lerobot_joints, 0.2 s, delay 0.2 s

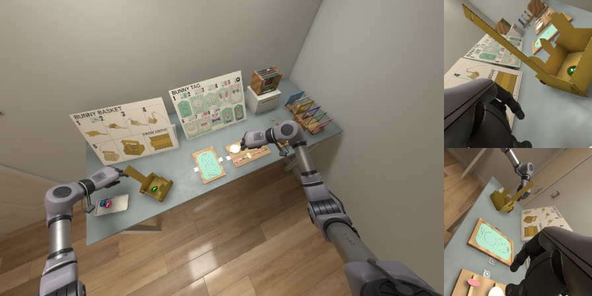R joints 21 26 83 -111 83 96, 535 -231 153, 28 12 -95, 17 97 17, 8, tips 15 30 124, 22 62 126, 5 44 74, -11 40 66, -27 38 60. L joints 21 35 59 -101 65 86, 573 392 83, 31 -1 -95, -50 85 -17, 19, tips 15 -23 124, 23 -70 125, 5 -43 74, -11 -40 66, -27 -37 59. Torso joints 569. Base. Camera 224 -18 785, 47 -13 -87, -27 -96 0
{"right_j1.pos": 20.8, "right_j2.pos": 25.9, "right_j3.pos": 82.7, "right_j4.pos": -110.6, "right_j5.pos": 82.9, "right_j6.pos": 96.0, "right_grip.pos": 8, "right_thumb_x.pos": 15.2, "right_thumb_y.pos": 30.0, "right_thumb_z.pos": 124.2, "right_index_x.pos": 21.8, "right_index_y.pos": 62.4, "right_index_z.pos": 125.7, "right_middle_x.pos": 5.0, "right_middle_y.pos": 43.7, "right_middle_z.pos": 74.1, "right_ring_x.pos": -11.3, "right_ring_y.pos": 40.0, "right_ring_z.pos": 66.1, "right_little_x.pos": -27.1, "right_little_y.pos": 37.8, "right_little_z.pos": 59.6, "left_j1.pos": 20.8, "left_j2.pos": 35.4, "left_j3.pos": 59.2, "left_j4.pos": -100.5, "left_j5.pos": 64.7, "left_j6.pos": 86.4, "left_grip.pos": 20, "left_thumb_x.pos": 14.6, "left_thumb_y.pos": -23.2, "left_thumb_z.pos": 124.0, "left_index_x.pos": 22.6, "left_index_y.pos": -70.3, "left_index_z.pos": 125.5, "left_middle_x.pos": 5.0, "left_middle_y.pos": -43.5, "left_middle_z.pos": 74.1, "left_ring_x.pos": -11.3, "left_ring_y.pos": -40.1, "left_ring_z.pos": 65.9, "left_little_x.pos": -27.0, "left_little_y.pos": -37.4, "left_little_z.pos": 59.1, "t1.pos": 569.0, "forward.pos": 0.0, "left.pos": 0.0, "turn_left.pos": 0.0}

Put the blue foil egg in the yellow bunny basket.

{"right_j1.pos": 20.8, "right_j2.pos": 25.9, "right_j3.pos": 82.7, "right_j4.pos": -110.6, "right_j5.pos": 82.9, "right_j6.pos": 96.0, "right_grip.pos": 8, "right_thumb_x.pos": 15.3, "right_thumb_y.pos": 30.0, "right_thumb_z.pos": 124.2, "right_index_x.pos": 22.5, "right_index_y.pos": 63.2, "right_index_z.pos": 125.7, "right_middle_x.pos": 5.0, "right_middle_y.pos": 43.6, "right_middle_z.pos": 73.5, "right_ring_x.pos": -11.3, "right_ring_y.pos": 40.1, "right_ring_z.pos": 65.4, "right_little_x.pos": -27.0, "right_little_y.pos": 37.8, "right_little_z.pos": 58.9, "left_j1.pos": 11.1, "left_j2.pos": 43.4, "left_j3.pos": 61.8, "left_j4.pos": -87.3, "left_j5.pos": 57.4, "left_j6.pos": 81.8, "left_grip.pos": 20, "left_thumb_x.pos": 14.6, "left_thumb_y.pos": -22.7, "left_thumb_z.pos": 124.0, "left_index_x.pos": 22.4, "left_index_y.pos": -70.9, "left_index_z.pos": 125.5, "left_middle_x.pos": 5.0, "left_middle_y.pos": -43.5, "left_middle_z.pos": 74.2, "left_ring_x.pos": -11.5, "left_ring_y.pos": -39.6, "left_ring_z.pos": 66.3, "left_little_x.pos": -27.3, "left_little_y.pos": -37.3, "left_little_z.pos": 59.2, "t1.pos": 569.0, "forward.pos": -0.1, "left.pos": 0.2, "turn_left.pos": 0.0}
